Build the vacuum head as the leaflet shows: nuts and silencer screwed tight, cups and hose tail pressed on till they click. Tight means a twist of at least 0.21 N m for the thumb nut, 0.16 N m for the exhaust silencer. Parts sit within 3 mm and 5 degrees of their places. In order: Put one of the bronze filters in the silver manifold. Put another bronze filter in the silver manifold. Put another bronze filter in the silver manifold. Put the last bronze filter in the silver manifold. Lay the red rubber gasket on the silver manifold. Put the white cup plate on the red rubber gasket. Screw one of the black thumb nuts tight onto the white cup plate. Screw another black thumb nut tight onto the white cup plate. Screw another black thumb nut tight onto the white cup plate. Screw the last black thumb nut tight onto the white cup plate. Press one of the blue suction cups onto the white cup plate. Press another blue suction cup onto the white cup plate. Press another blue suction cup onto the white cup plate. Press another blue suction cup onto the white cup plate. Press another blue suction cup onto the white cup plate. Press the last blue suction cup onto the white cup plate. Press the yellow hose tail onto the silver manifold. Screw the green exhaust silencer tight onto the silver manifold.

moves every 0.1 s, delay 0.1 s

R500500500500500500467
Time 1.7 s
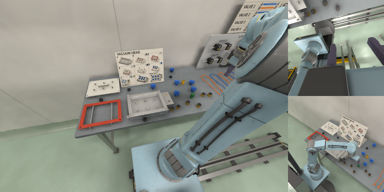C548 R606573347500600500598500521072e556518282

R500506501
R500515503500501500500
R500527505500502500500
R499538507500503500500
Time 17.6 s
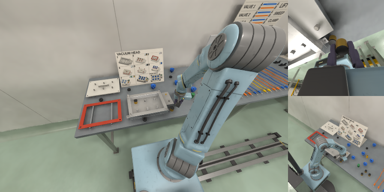C548 R557638354500600501599500490027e554523302

R451494495500497500500
R449499495500497500500
R449500495500497500500
R451500494500497500500
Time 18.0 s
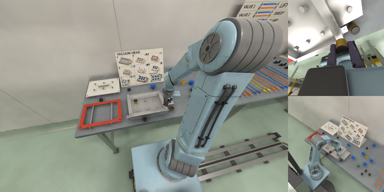C548 R534633351500600500600500495027e544521298

R451500494500497501500
R451501495500497501500
R449501494500497500500
R449502494500497500500
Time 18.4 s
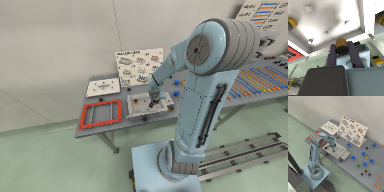C548 R512634349500600500600500499027e536522301

R451503495500497500500
R455508496500497501500
R461513496500497501500
R475516497
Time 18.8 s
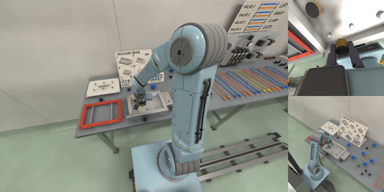C548 R491636346500600500600500504027e527525307

R489515498
R498510500
R500505500500500500500
R500503500
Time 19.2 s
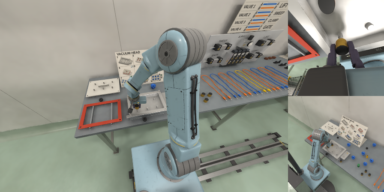C548 R486642346500600500600500505027e524527311

hold
hold
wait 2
R501504500
R501508500e500504508
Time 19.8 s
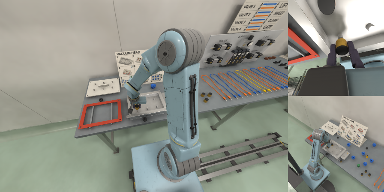C548 R486642346500600500600500505027e524528312

R500510500
R500508500
R500507499
R500506500
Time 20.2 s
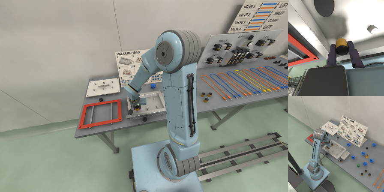C548 R487646346500600500600500505027e523529315

R500506500
R500506500
R500507501
R500507500
